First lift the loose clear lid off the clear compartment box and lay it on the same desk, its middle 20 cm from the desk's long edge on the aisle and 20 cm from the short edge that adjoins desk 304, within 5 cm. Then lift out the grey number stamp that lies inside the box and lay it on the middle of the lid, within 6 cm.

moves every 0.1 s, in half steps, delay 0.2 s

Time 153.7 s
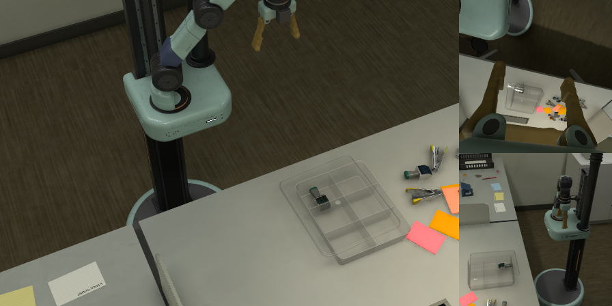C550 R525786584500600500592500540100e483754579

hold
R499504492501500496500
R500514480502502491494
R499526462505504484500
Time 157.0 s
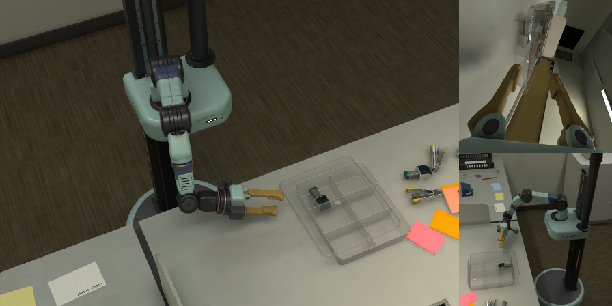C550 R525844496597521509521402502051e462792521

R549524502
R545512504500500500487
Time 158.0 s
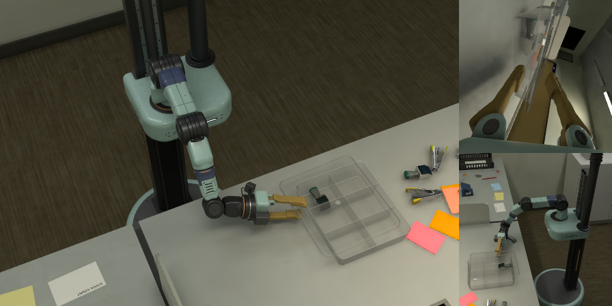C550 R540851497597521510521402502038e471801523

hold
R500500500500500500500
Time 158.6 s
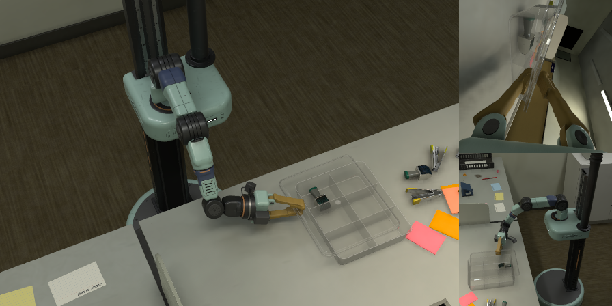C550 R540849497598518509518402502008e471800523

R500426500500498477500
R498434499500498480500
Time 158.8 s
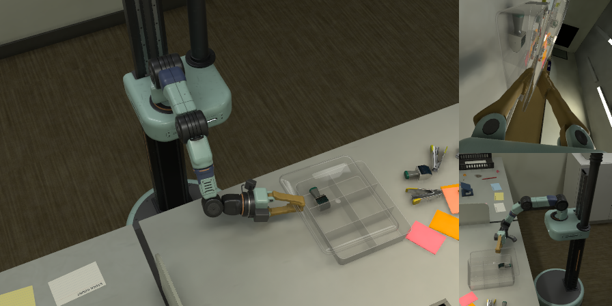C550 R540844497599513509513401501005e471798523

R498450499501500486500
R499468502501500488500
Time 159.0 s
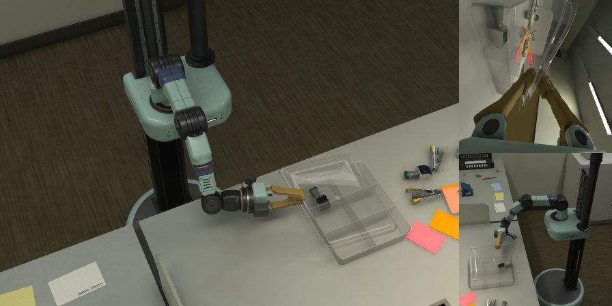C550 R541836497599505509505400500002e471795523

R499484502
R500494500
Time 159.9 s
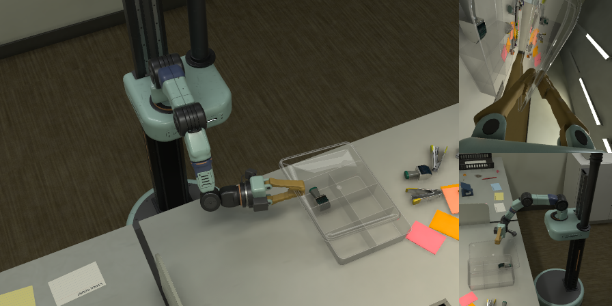C550 R539829496600497509497400500002e470792523

R400502473501516506500
R394502471501516506500
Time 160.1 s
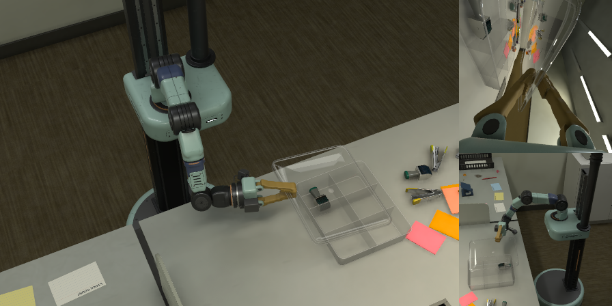C550 R533829495600498505498400500002e466790522

R392502470501518506500
R392502470501518506500
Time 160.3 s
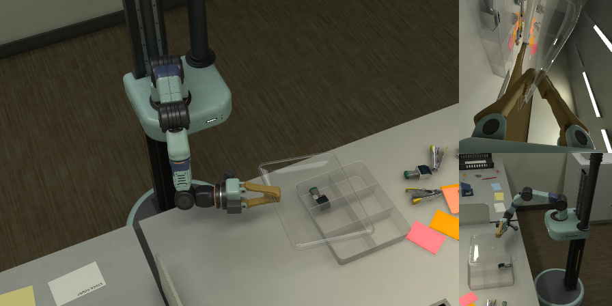C550 R522829492600500499500400500002e459788521

R392504470501518508500
R392504470501518508500
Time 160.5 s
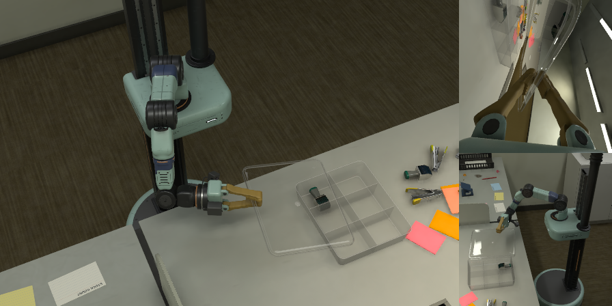C550 R511830489600502493502400499002e452786521

R395506469501518506500
R401514472501516506500
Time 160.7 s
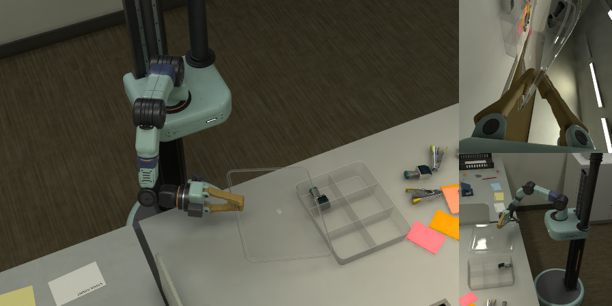C550 R499830485599505486505400499002e445785522

R420530476501514506500
R442546483501510506500
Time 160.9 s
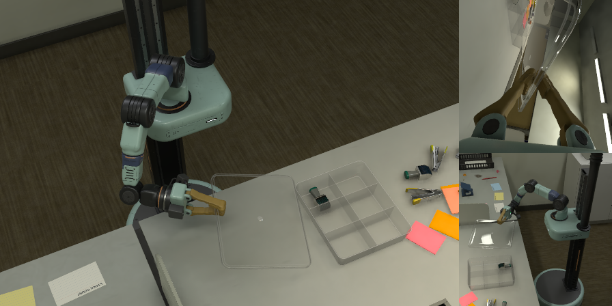C550 R488831482598508480507400498002e439785524

R469556491501506506500
R488558496501502508522
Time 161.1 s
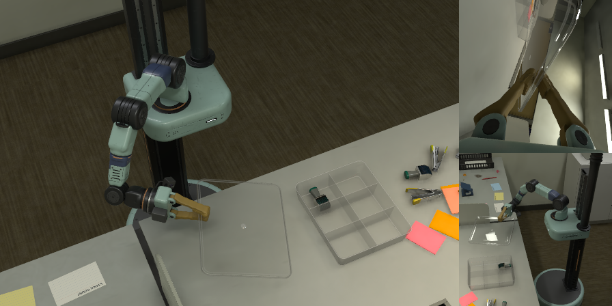C550 R479833480596510475509400497002e434788524

R501550498500500513500
R504538501501498518540
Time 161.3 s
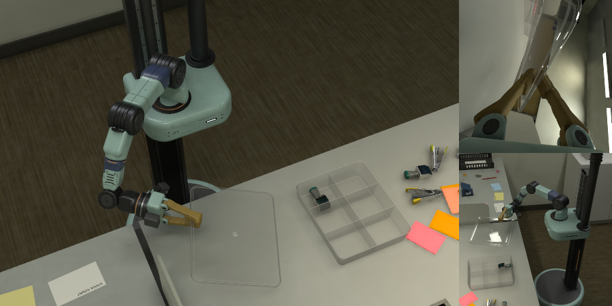C550 R475839479596511473511401497002e431793524

R506528502500498526540
R506524502500496536540
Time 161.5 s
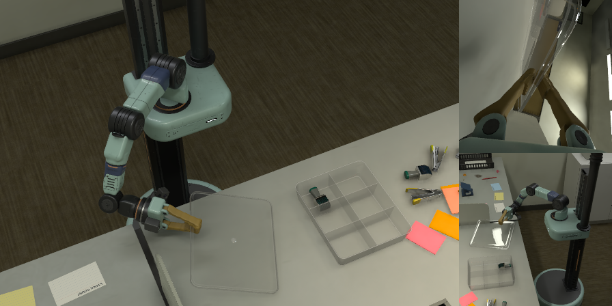C550 R475845479595515473515401497002e431796524

R507520500499494540540
R507518500499494540524
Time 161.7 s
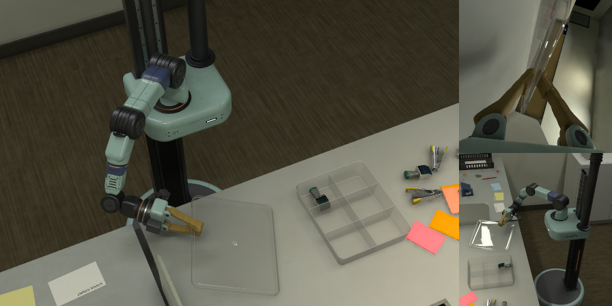C550 R476848479594523474523403497008e432794524

R509518502501494538500
R508518503499494537500
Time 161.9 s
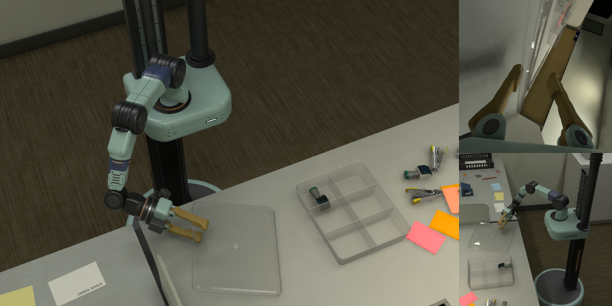C550 R476850479590536476537407498048e434789524

R506518502499494537500
R506518502499494537500
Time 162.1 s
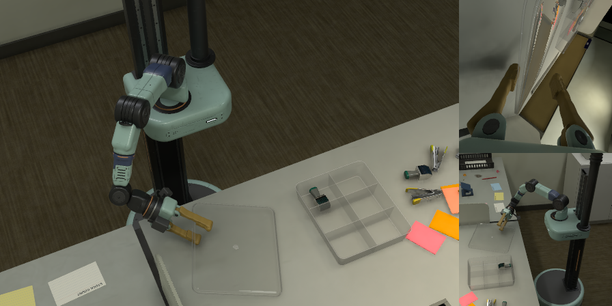C550 R477852479585548478549413499056e437785524

R504516501500496533500
R499512502499496527500
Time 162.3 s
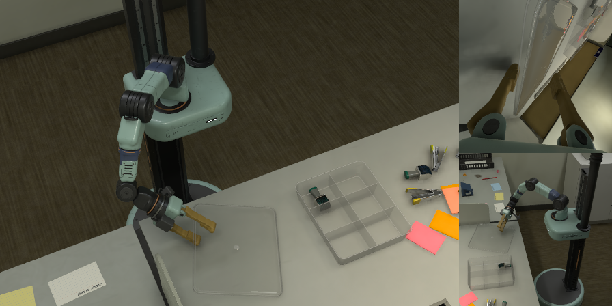C550 R478854479578559480561421501056e440781525

R485508503499498517500
R469504504501498508500
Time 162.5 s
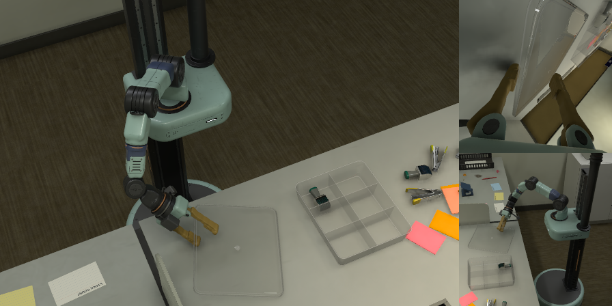C550 R479856480570569481570429502056e444778525

R466502504
R472500504500500500500
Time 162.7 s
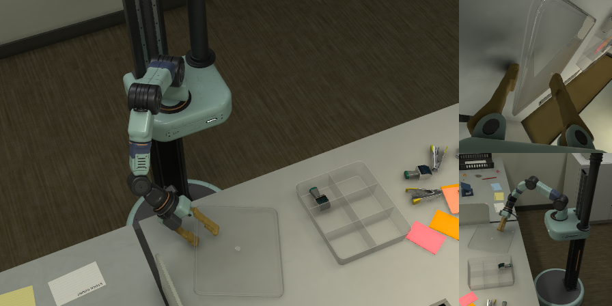C550 R477857480565574481575434503056e445776526

R483500502
R494500501
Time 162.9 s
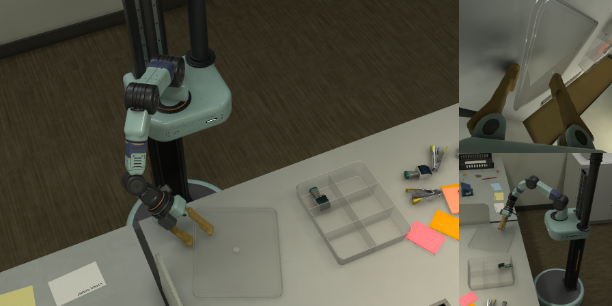C550 R474857480564574482576435503056e443777526

hold
hold
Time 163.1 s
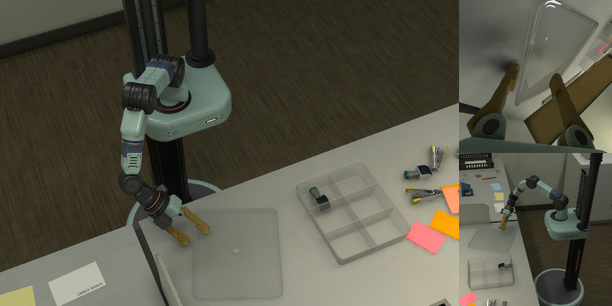C550 R472857481565574482576435503056e441776526

R508484503498498503500
R520468507497496508500
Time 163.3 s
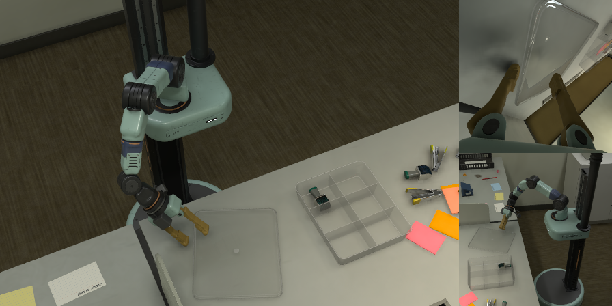C550 R472857481564574482576435503056e441777526

R539450512492494514500
R558442520491490518500
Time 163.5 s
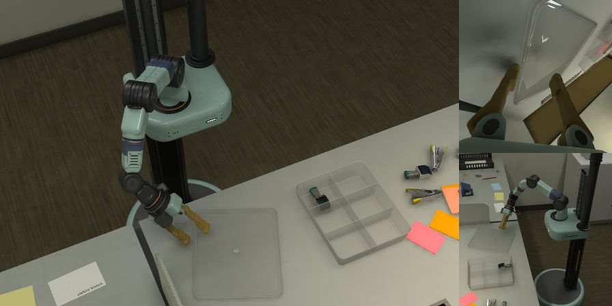C550 R473855481563575481577436504056e442775527

R579452525490488520500
R594472529490488520500
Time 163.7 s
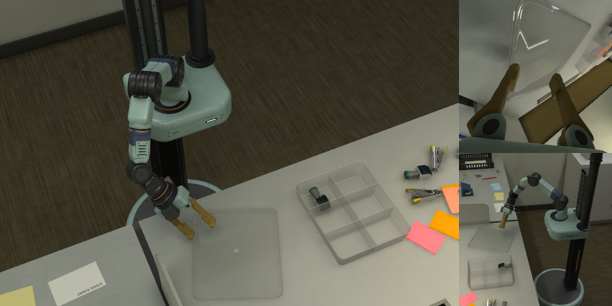C550 R477849482559578480580441508056e446770529

R600486531488488519500
R601490532488490519500
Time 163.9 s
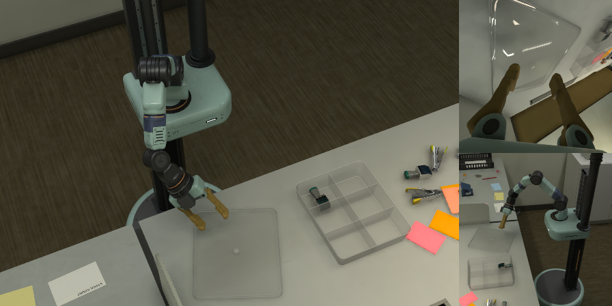C550 R486845485554582480584448514056e452763534

R603492534488490519500
R603494534490488520500
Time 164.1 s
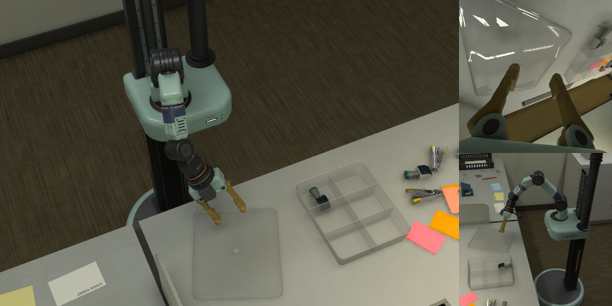C550 R497843489548585478587455519056e459760538

R604494532491488518500
R604496532489488517500
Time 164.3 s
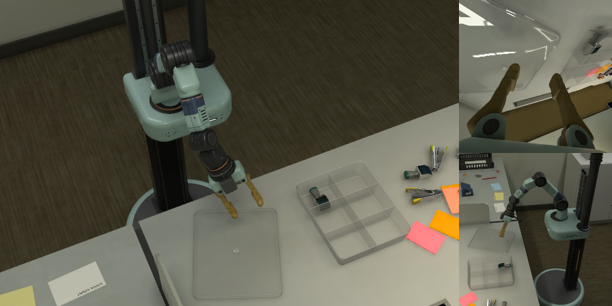C550 R507843492542587476590463524056e465758541

R604498532488488519500
R604502532488488519500
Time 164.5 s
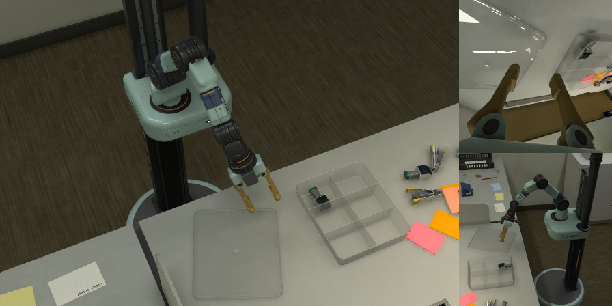C550 R518842496537589475591471529056e472759544

R604506532489490521500
R600510531489490521500
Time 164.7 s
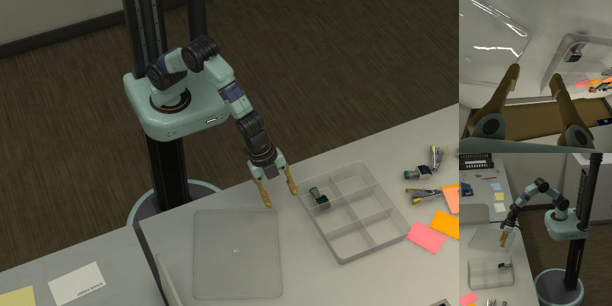C550 R529842499531591472591479535056e478761546

R587510524489490517500
R571510519492492514500
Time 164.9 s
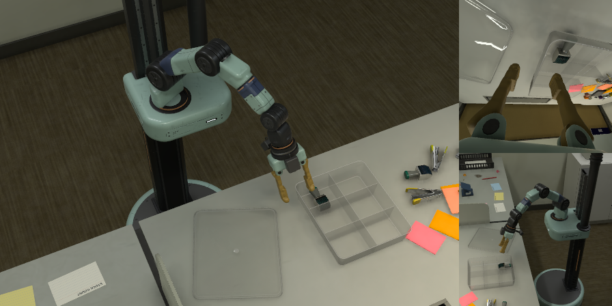C550 R540842503525592469591488539056e486765548

R550508513494494511500
R531506509496496505500
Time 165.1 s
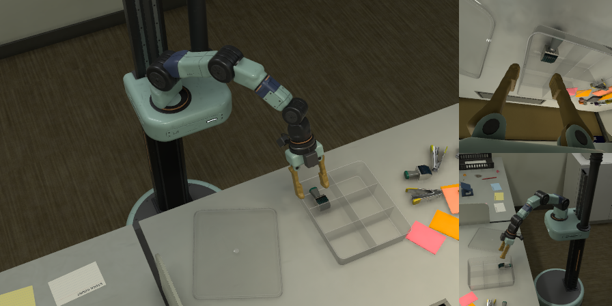C550 R549843506520592467591495542056e493772550

R515502504499498502500
hold
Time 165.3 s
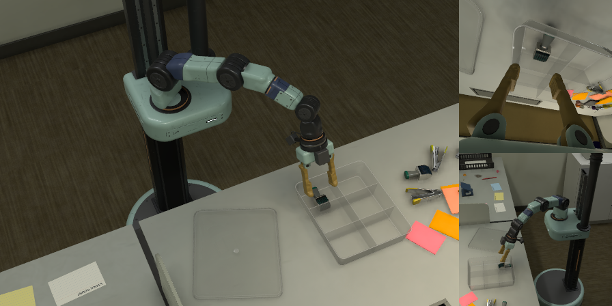C550 R553844507517592465590500544056e498780551

hold
hold
